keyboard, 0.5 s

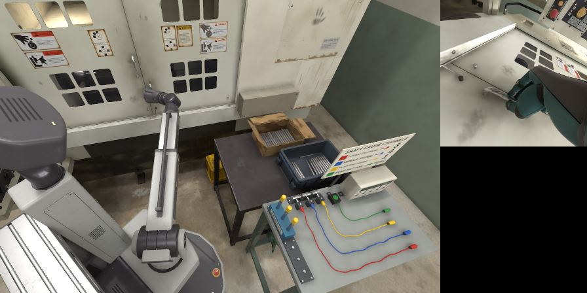R -382 745 1037, -26 26 93, -96 0 -27, 1, tips 14 35 123, 22 52 120, 6 49 121, -8 29 66, -17 30 57. Base. Camera 1020, 3 76 65, 100 -3 0

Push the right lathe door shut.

> a1 s1 x1 thumb -5 -36 18 index 1 9 4 middle -1 14 7 ring 0 0 2 B 0 0 0.1
